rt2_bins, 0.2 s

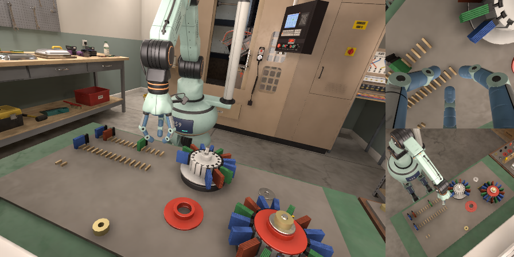R 469 88 920, -4 3 -100, 94 33 -3, 32, tips 0 -24 147, 21 12 147, -21 12 146. Base. Camera 971 350 1208, -88 -26 -40, -33 94 11

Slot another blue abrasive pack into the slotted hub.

0 132 87 125 127 128 170 196 128 128 128 128 128 128 128 128 128 128 128 128
